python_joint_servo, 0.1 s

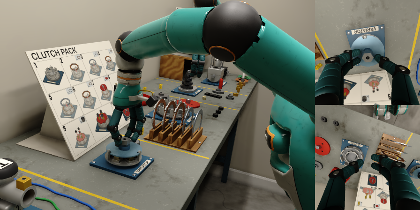R joints 130 92 -60 122 123 -108 -23, 377 -255 203, 0 0 -100, 0 100 0, 17, tips 0 -18 146, 12 16 147, -12 16 147. L joints 147 47 -112 84 -57 73 114, 563 69 74, 0 0 -100, 52 86 0, 32, tips 0 25 145, 12 -24 146, -12 -24 147. Torso joints 341. Base. Camera 469 811 406, 2 -95 -30, -99 -6 10
right.servo_j([2.261, 1.612, -1.053, 2.129, 2.150, -1.879, -0.409])
right.gripper.move(0.017)
right.move_thumb(0.000, -0.018, 0.146)
right.move_index(0.012, 0.016, 0.147)
right.move_middle(-0.012, 0.016, 0.147)
left.servo_j([2.561, 0.824, -1.958, 1.459, -0.992, 1.280, 1.988])
left.gripper.move(0.032)
left.move_thumb(0.000, 0.025, 0.145)
left.move_index(0.012, -0.024, 0.146)
left.move_middle(-0.012, -0.024, 0.147)
torso.move(0.341)
base.move(0.000, 0.000, 0.000)

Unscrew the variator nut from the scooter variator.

right.servo_j([2.262, 1.611, -1.053, 2.128, 2.151, -1.880, -0.409])
right.gripper.move(0.018)
right.move_index(0.012, 0.017, 0.147)
right.move_middle(-0.012, 0.017, 0.147)
left.servo_j([2.517, 0.838, -1.880, 1.457, -1.046, 1.324, 1.507])
left.move_thumb(0.000, 0.026, 0.146)
